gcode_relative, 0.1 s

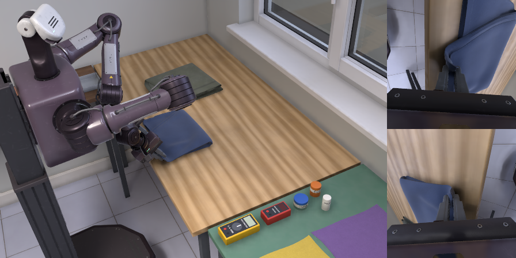R 359 -71 40, 57 10 -82, -82 1 -57, 7. L 360 79 40, 57 -11 -82, 82 0 57, 11. Base. Camera -75 -1274 1136, 35 71 -61, 87 -49 -8

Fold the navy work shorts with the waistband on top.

T1 G91 G1 X-0.2 Y0.0 Z-3.4 A0.0 B0.0 C0.0 S6.5
T2 G91 G1 X-0.3 Y0.2 Z-2.8 A-0.1 B-0.3 C-0.1 S6.5
